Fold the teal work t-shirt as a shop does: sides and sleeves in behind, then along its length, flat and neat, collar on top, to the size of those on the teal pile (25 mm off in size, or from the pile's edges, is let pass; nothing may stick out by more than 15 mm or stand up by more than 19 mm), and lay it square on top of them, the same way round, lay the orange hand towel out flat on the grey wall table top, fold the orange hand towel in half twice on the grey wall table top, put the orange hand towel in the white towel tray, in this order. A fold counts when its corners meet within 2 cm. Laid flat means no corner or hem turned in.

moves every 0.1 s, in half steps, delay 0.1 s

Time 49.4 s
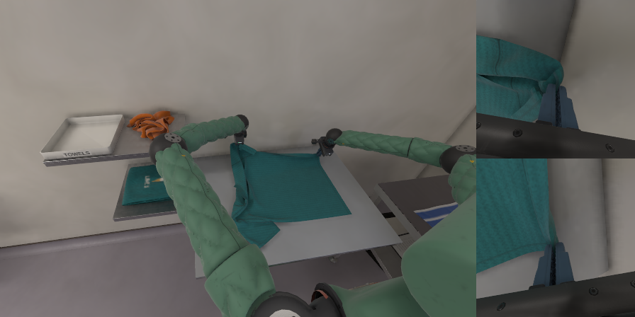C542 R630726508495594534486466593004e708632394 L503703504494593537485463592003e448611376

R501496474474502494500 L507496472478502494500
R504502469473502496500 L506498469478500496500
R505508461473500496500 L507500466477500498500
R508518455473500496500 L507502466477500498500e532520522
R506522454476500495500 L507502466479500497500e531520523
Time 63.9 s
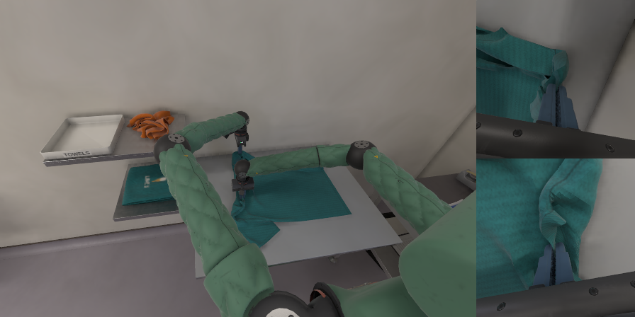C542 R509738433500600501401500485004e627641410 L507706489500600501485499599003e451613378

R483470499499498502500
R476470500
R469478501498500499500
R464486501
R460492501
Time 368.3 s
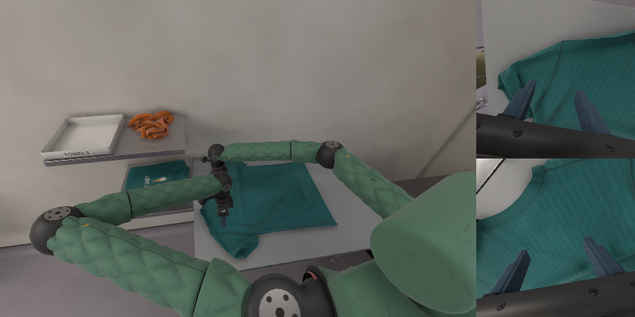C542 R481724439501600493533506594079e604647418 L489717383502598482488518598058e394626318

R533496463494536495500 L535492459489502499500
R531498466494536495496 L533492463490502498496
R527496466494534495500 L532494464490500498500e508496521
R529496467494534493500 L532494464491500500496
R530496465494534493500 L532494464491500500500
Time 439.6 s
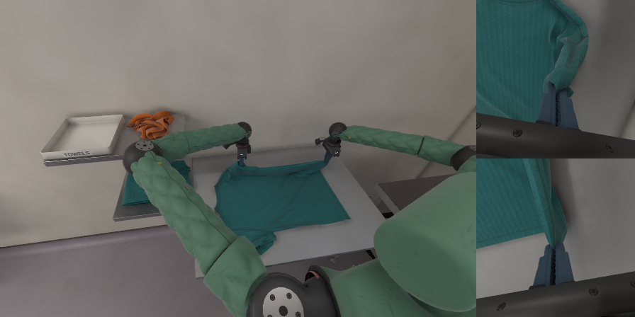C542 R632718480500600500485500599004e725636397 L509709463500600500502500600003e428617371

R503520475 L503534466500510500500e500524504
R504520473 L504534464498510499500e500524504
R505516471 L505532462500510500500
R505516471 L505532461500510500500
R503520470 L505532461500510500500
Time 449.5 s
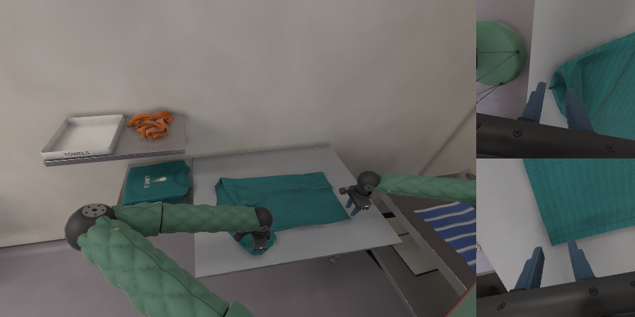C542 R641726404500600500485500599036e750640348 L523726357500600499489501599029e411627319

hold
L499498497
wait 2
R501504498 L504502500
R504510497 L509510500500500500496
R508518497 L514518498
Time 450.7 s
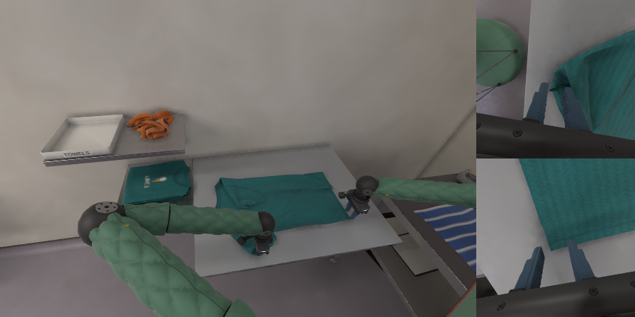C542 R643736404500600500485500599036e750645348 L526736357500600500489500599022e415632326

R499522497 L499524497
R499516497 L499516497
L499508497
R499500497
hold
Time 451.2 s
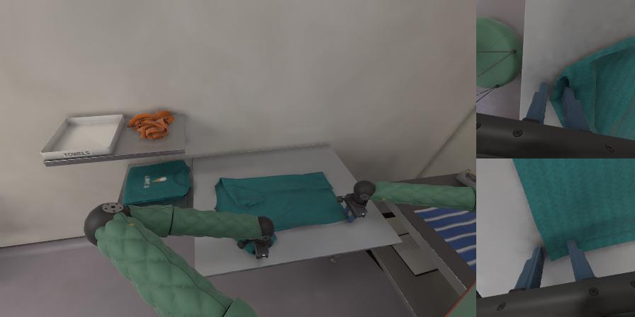C542 R642741404500600500485500599036e749646349 L526741357500600500489500599022e415634326

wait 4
R497498496
hold
hold
hold
R500498500500500500495 L501498498500500500497
hold
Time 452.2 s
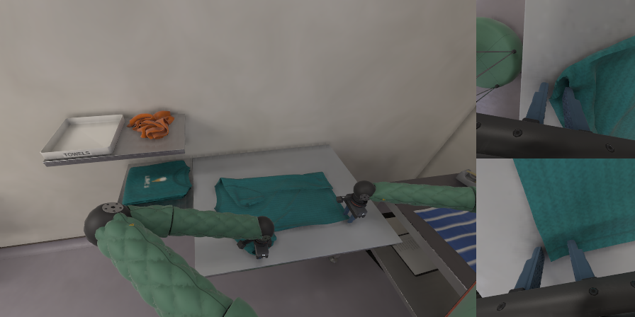C542 R642741404500600500485500599036e749646349 L526741357500600500489500599022e415634326

hold
R499498497
R499498497500500500493 L499498497500500500496
hold
hold
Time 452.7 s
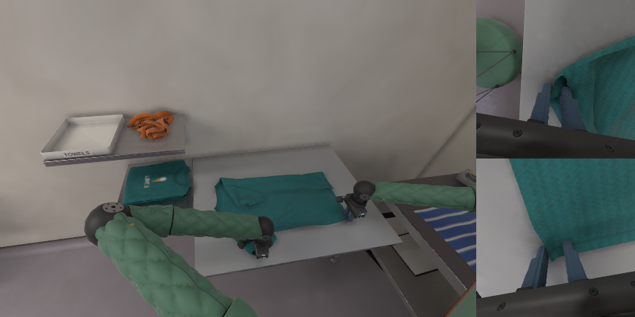C542 R642741404500600500485500599024e749646349 L526741357500600500489500599015e415634327

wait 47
R499498497500500500494 L499498497501500498496
hold
hold
hold
R501498498500500500494 L500500500500500500497
hold
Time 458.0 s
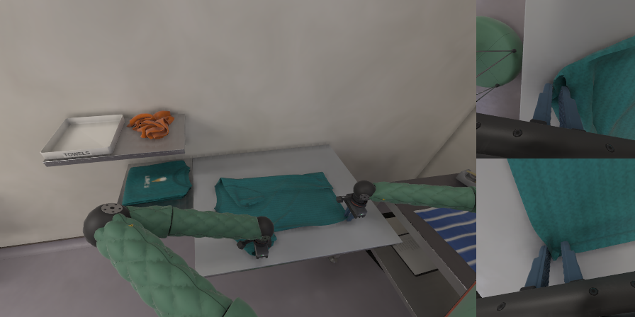C542 R642741404500600500485500599012e749646349 L526741357500600500489500599007e415635326

L499498497
hold
R499498497500500500496 L499498497500500500497
hold
L501498498500500500504
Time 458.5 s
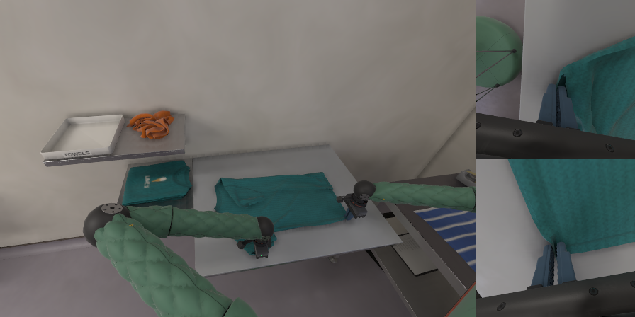C542 R642741404500600500485500599007e749646349 L526741357500600500489500599002e415635326

hold
R499498497500500500495 L499500497500500500495
hold
hold
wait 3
L500494496
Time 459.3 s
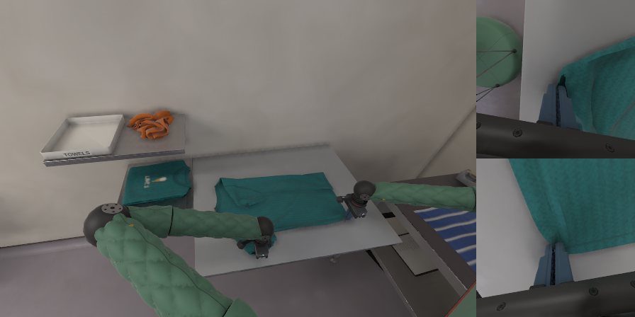C542 R642741403500600500485500599003e749646349 L526741357500600500489500599002e415635326

R499494497 L498488490497500501500
R499490497e490494511 L498480486496500500500
R501486498 L497472483494500499500
R499482497 L495464482494500499500
R499480497 L493458486494500499500
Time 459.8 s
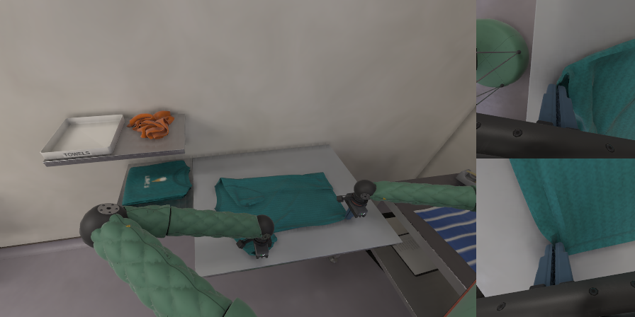C542 R642739403500600500485500599003e750645349 L526736354500600496489504599002e414632324

R499478497 L491454491e491472487
R500480500 L489454495
R499482502 L488454497
R499482502 L490452498
R499480502 L492452503502500501500
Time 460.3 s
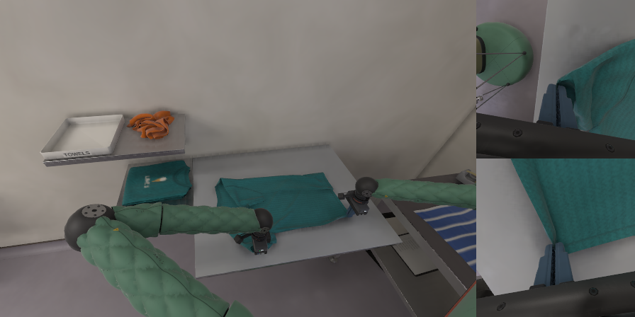C542 R642734404500600500485500599003e750643348 L523724353501600495489505599002e410626318

R500480504 L495456506504500500500
R499480506 L495456515504500500500
R499482506 L495460520504500500500e501478498
R499486506 L495466520504500502500
R500488504 L496472518504500502500
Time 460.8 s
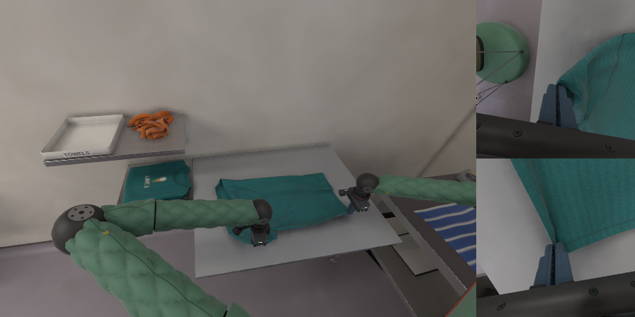C542 R642730406500600500485500599003e750642349 L522713357500600498489502599002e409620315

R498490504 L497480516
L498484513503498499500
R498494499
hold
hold
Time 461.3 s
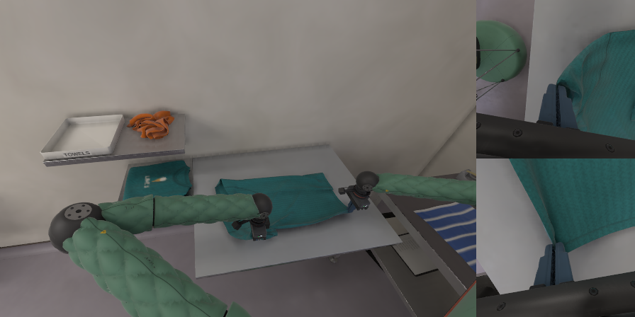C542 R642729406500600500485500599003e750641349 L521711360500600500489500599002e409619315

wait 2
R500496500 L500492504
R498492504 L499488511
R499488506 L500482520
R498484508 L499478526
R498482513 L498472537500498500500
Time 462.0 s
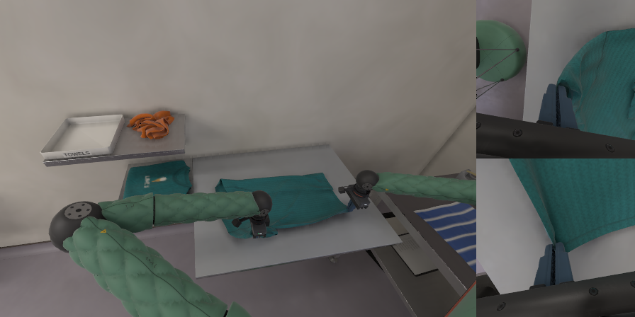C542 R642728408500600500485500599003e749641349 L522708363500600500489500599002e410618316

R498480514 L497468543500496500500e517482521
R499480517 L497468547
R499480517 L497470549502498501500
R499484517 L494474550502496501500
R498484519 L494476550502496501500
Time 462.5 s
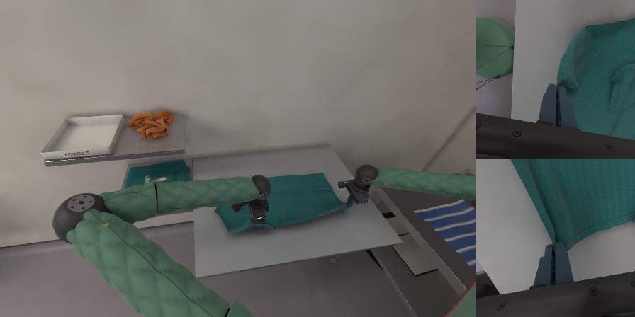C542 R641724412500600500485500599003e748639351 L521701375500600500486500599002e412614319

R497484521 L494478550500496500500e516490523
R497484521 L493478552500496500500e518486524
R495488520e482496520 L491480551500494500500
R495488520e482494520 L491480551502494501500
R496488522e482496520 L492484554502494501500
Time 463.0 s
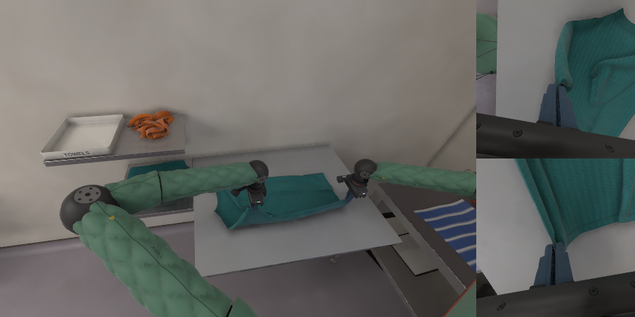C542 R641721418500600500485500599003e746638354 L519696390500600499482501598002e416610323

R496492522 L492490554502494501500
R495496524 L490500553500494500500
R495502524 L491510551500492500500
R496508522 L495524544500492500500e520512534
R497510521 L495534539503492499500e523516535
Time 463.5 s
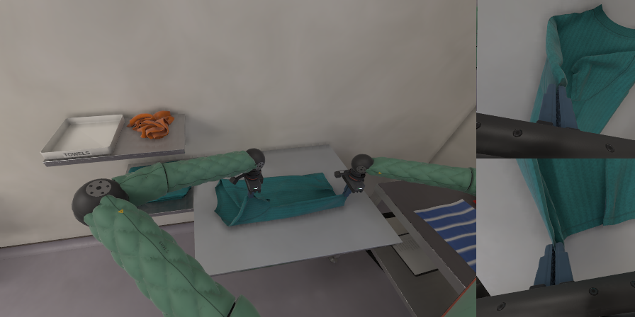C542 R640721425500600499485501599003e742638357 L517696404500600499476501597002e420612329

R496512518 L494540537503492499500e520520532
R497514516 L494540537502492501500
R497512516 L495538538500494500500
R496512518 L495538538500494500500
R498514519 L494538537502494501500
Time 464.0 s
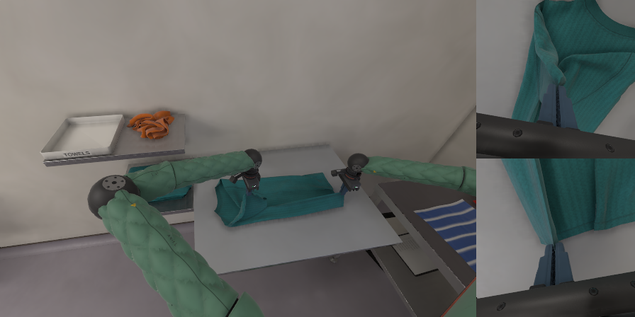C542 R639725430500600500485500599003e739639360 L516707415500600499470501595002e424617335

R497514516 L494538537502494501500
R497514516 L494536537503494499500e525522532
R496514518 L495538538501492498500
R496516518 L495538539500492500500
R496516518 L493538539500492500500
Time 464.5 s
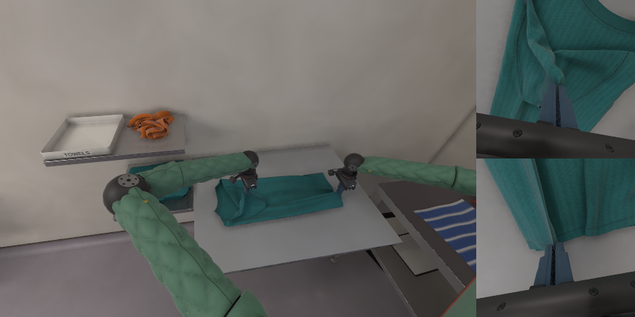C542 R638729436500600500485500599003e736641363 L515718425500600500464501593002e429622342

R497516516 L495536538502494501500
R497516516 L495536538502492501500
R498516514 L494534537502492501500e536526537
R498514514 L493534539502492501500
R498512513 L494528537500492500500
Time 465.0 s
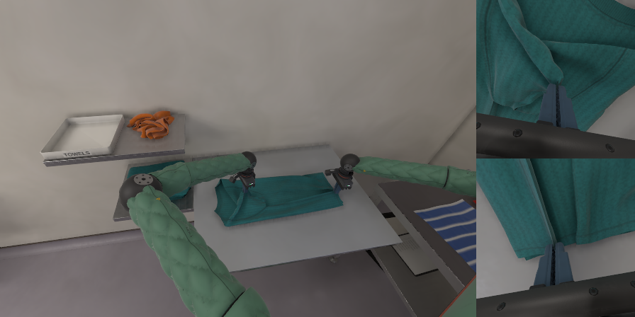C542 R637735440500600499485501599003e733644365 L513728436500600500458500591002e434627348

R498510508 L495524529501492498500
R497506505 L496514522503494499500
R499502502 L495510515502496501500
hold
L500500500500498500500
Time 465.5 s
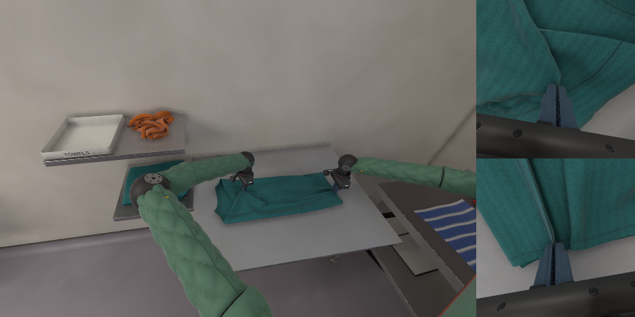C542 R637737443500600500485500599003e732645366 L512734443500600500453500588002e437631351

hold
hold
R498498499
hold
R500498500 L497498501
R500498500 L498500504
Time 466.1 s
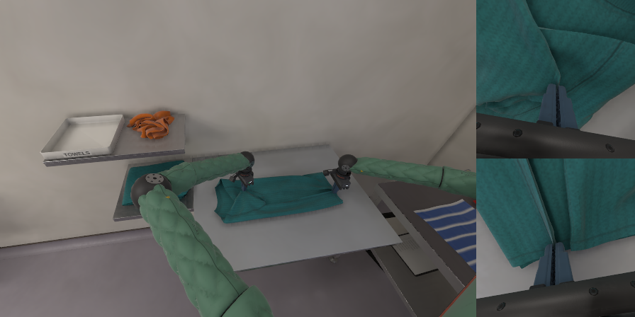C542 R637737443500600500485500599003e732645366 L512734443500600500453500588002e438631351

R499500502 L498502508
R498500504 L497504512
R498502504 L496506514
R498500504 L498506514
R498500504 L497504512e522512519
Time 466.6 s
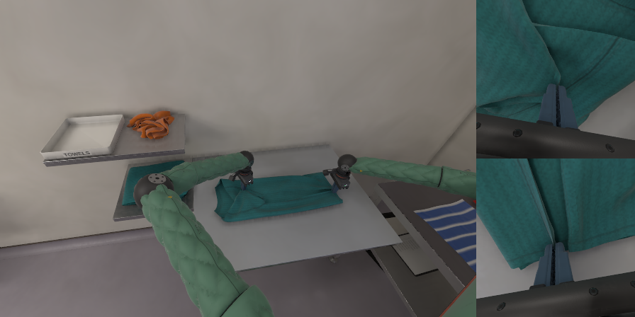C542 R637738444500600500485500599003e731645367 L512736446500600500453500588002e439633352

L497502507
R498498499
hold
hold
hold
R500498500500500500510 L498498499500500500510
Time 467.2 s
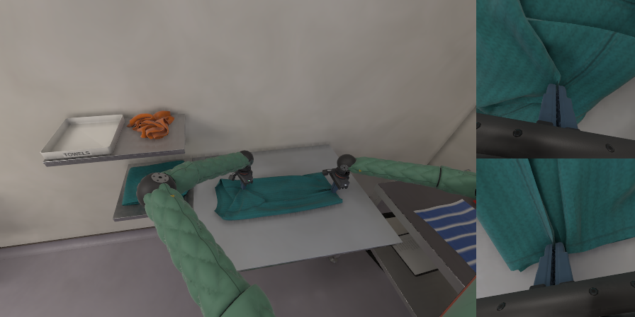C542 R637739445500600500485500599003e730645367 L512737448500600500453500588002e440632353

R500498500500500500507 L498498499500500500507
hold
L501498498
R499496497500500500497
hold
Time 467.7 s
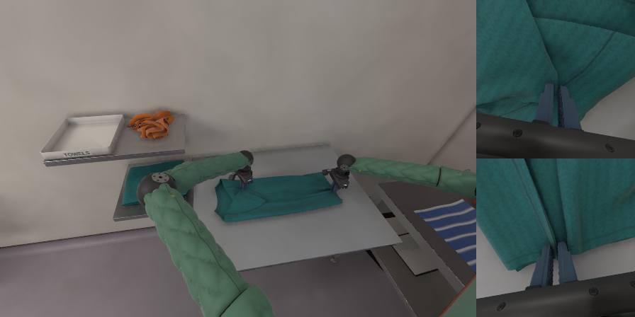C542 R637739445500600499485500599003e730645367 L512737448500600500453500588008e441633353

R499496497500500500506
hold
hold
hold
R499498497501500498515 L499496497500500500515
R499498502 L497498501
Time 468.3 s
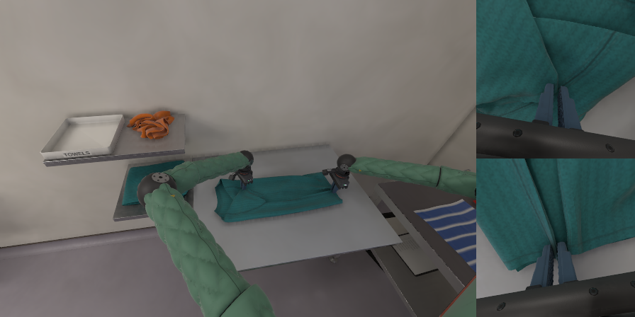C542 R637739445500600499485501599018e730645367 L512737448500600500453500588008e441632353

R497498505500500500497 L497500505
R497498516500500500490 L493502519
R494498526500500500490 L491502533
R493496534500500500510 L489500541500504500500
R494492537502500501512 L487496541500508500500e539514530
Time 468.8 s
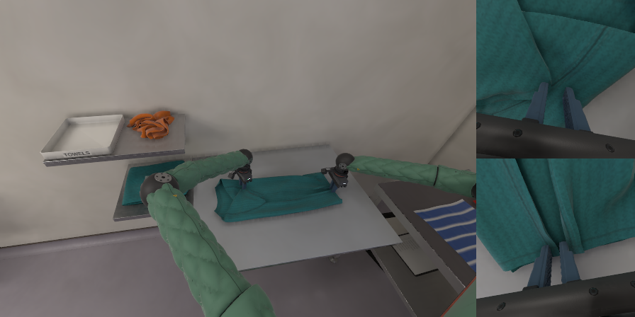C542 R636739449500600499485501599014e727646370 L511738453500600500453500588023e444635356

R494478526 L490478526500512500500e526504519
R498460510 L498460510502514501503e515496511
R499450502e486500511 L499450497502514501500e506494505
R497446501e485482513 L501446494500516500504e506490505
R492456498 L502454486500516500500e504492502
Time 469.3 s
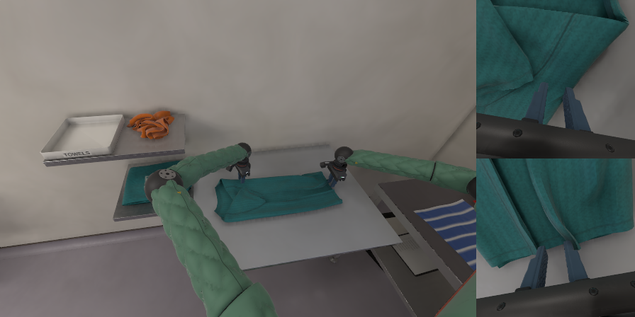C542 R635732454500600500485500599026e726643370 L509730458500600500463500593027e444630356

R485458504500500500503 L504458478500516500500e500492500
R481464502 L506462469500514500500e495488496
R480464504 L506464468500512500500
R479466501 L508464464500510500500
R480468500 L509466462500510500503
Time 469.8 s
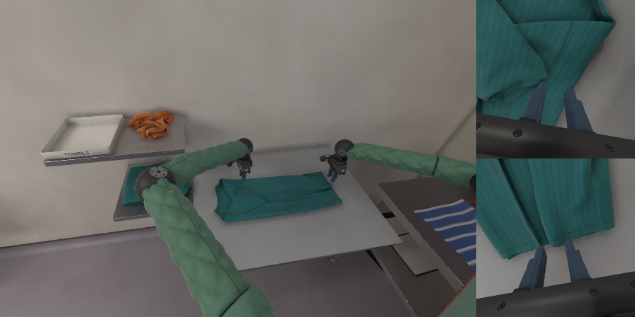C542 R631722456500600500485500599029e724638372 L511721452500600500476500597027e439625352

R478468500 L508464464500510500500
R479468503 L510466465498508499500
R481472502 L509470467498508499500
R487476500 L506476469
R489480499 L504480478500504500500
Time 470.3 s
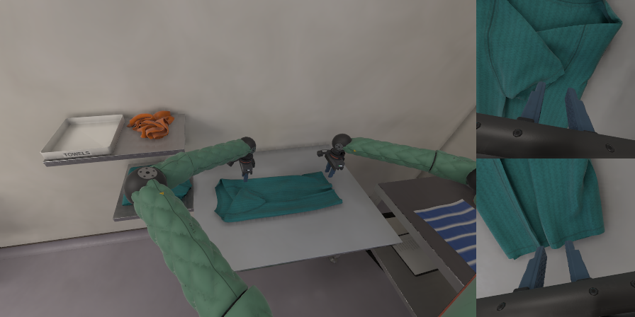C542 R626715456500600500485500599029e721636374 L513713443500600500484500599030e435621348

R491484500 L503484484500504500500e506498505
L502490490e511500510
hold
R499498497
hold
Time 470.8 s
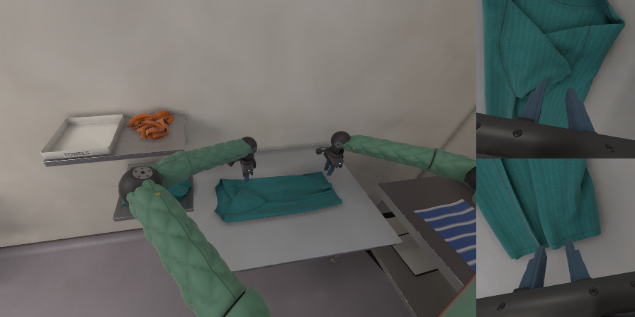C542 R625713457500600500485500599029e720636375 L514711440500600500485500599030e434619347

hold
B501501500
B505503500
B510506500
B515508499
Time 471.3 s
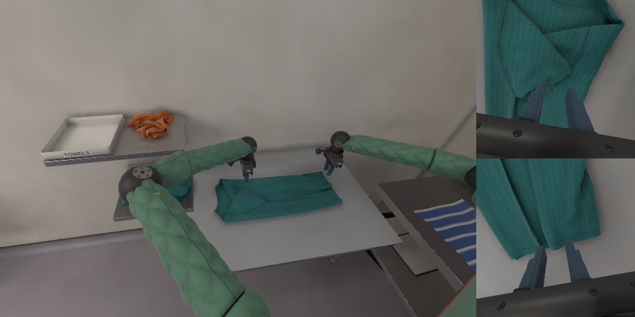C542 R624713458500600500485500599029e719636377 L513710441500600500485500599030e433620349

B518510499
L498498499 B521511500
B523513500
B525514500
B525514499
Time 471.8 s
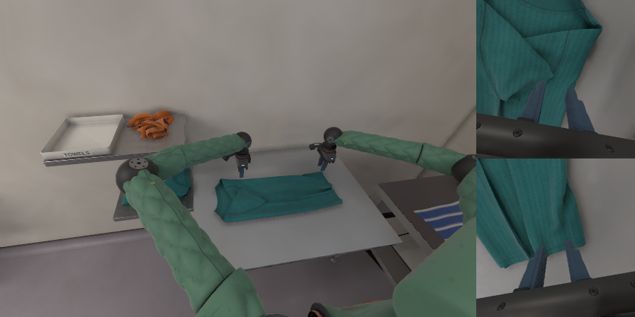C542 R617713468500600500486500599029e712636387 L506711452500600500485500599030e426619359

B525514499
B523513500
B521511500
B518509500
B514507500
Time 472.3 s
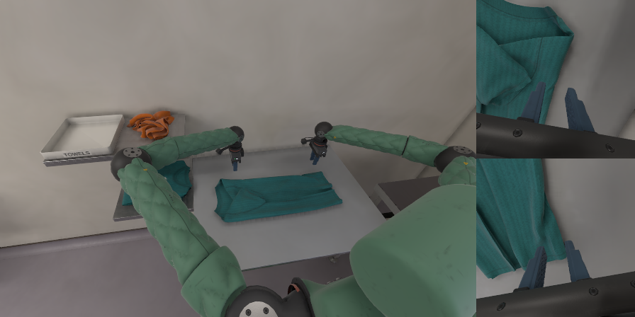C542 R610713479500600500486500599029e705636397 L498711463500600500486500599030e418619370

B510506500
hold
hold
hold
hold
